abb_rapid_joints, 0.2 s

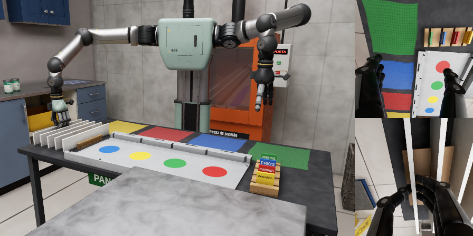R joints 93 72 -125 79 -58 7 20, 447 -581 54, -1 0 -100, 20 98 0, 2, tips 0 -10 144, 23 9 146, 0 9 146, -23 9 147. L joints 127 66 -132 110 -77 11 -62, 466 408 239, 1 -1 -100, 98 -20 1, 126, tips 0 76 145, 23 -74 147, 0 -74 147, -23 -74 147. Torso joints 814. Base. Camera 1622 367 460, -94 -25 -25, -26 96 1
T_ROB_R: MoveAbsJ [92.8,72.2,-125.0,78.9,-58.5,6.8,19.6], vmax, fine, tool0;
T_ROB_R: g_MoveTo 1.6;
T_ROB_R: Set_thumb [0.0,-10.2,144.5];
T_ROB_R: Set_index [23.0,9.0,146.3];
T_ROB_R: Set_middle [0.0,9.0,146.4];
T_ROB_R: Set_ring [-23.0,9.0,146.6];
T_ROB_L: MoveAbsJ [126.8,65.7,-132.2,109.9,-77.1,10.7,-61.7], vmax, fine, tool0;
T_ROB_L: g_MoveTo 126.1;
T_ROB_L: Set_thumb [0.0,75.7,144.9];
T_ROB_L: Set_index [23.0,-74.1,146.5];
T_ROB_L: Set_middle [0.0,-74.1,146.5];
T_ROB_L: Set_ring [-23.0,-74.1,146.5];
Set_torso [813.7];
Set_base [0.0,0.0,0.0];

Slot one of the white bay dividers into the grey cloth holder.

T_ROB_R: MoveAbsJ [93.8,72.8,-124.7,79.5,-59.8,6.4,19.5], vmax, fine, tool0;
T_ROB_R: g_MoveTo 0.0;
T_ROB_R: Set_thumb [0.0,20.5,124.6];
T_ROB_R: Set_index [23.0,-8.9,137.6];
T_ROB_R: Set_middle [0.0,-8.9,137.8];
T_ROB_R: Set_ring [-23.0,-10.0,137.6];
